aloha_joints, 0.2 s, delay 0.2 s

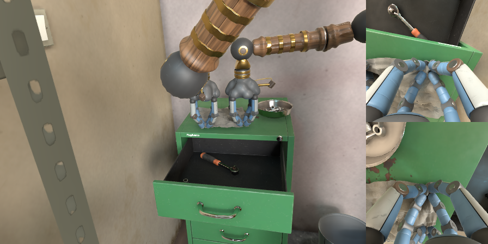R joints 19 50 -86 81 50 -88 -45, 650 31 869, 0 0 -100, -28 96 0, 12, tips 0 -15 179, 17 0 179, 1 17 179, -15 -1 179. L joints 33 44 -73 78 41 -93 -38, 724 162 869, 0 0 -100, -28 96 0, 14, tips 0 18 179, 18 0 179, -1 -16 179, -18 0 179. Torso joints 503. Camera -195 620 1297, 86 -34 -38, -40 -91 -10
[0.581, 0.762, -1.270, 1.359, 0.716, -1.615, -0.664, 0.07, 0.000, 0.018, 0.179, 0.018, 0.000, 0.179, -0.001, -0.016, 0.179, -0.018, 0.000, 0.179, 0.335, 0.876, -1.497, 1.421, 0.866, -1.530, -0.778, 0.06, 0.000, -0.015, 0.179, 0.017, 0.000, 0.179, 0.001, 0.017, 0.179, -0.015, -0.001, 0.179, 0.503]

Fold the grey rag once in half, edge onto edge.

[0.578, 0.759, -1.271, 1.357, 0.716, -1.614, -0.662, 0.00, 0.000, 0.010, 0.179, 0.011, 0.000, 0.179, 0.000, -0.007, 0.179, -0.010, 0.000, 0.179, 0.327, 0.877, -1.494, 1.409, 0.868, -1.525, -0.781, 0.00, 0.000, -0.007, 0.178, 0.009, 0.000, 0.178, 0.000, 0.011, 0.179, -0.012, 0.000, 0.179, 0.503]
